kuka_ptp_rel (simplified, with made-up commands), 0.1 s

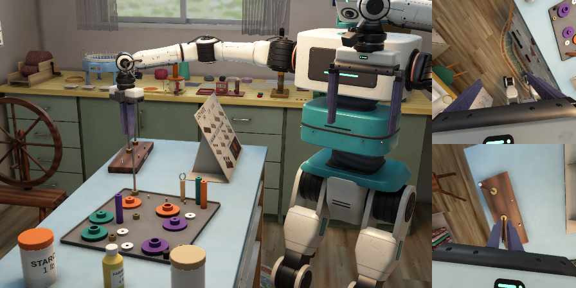R joints 104 97 -111 55 -87 83 135, 237 -765 863, -1 0 -100, -5 100 0, 16. L joints 123 39 -96 102 -62 98 -116, 410 161 1101, 0 0 -100, 0 -100 0, 128. Torso joints 347. Base. Camera 1489 536 1419, -77 -55 -32, -59 81 1

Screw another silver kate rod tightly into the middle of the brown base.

R: PTP_REL {A1 -0.92, A2 -0.18, A3 0.57, A4 -0.12, A5 0.25, A6 -0.17, A7 -11.87}
L: PTP_REL {A1 0.00, A2 -0.02, A3 0.00, A4 -0.05, A5 0.01, A6 0.02, A7 -0.02}
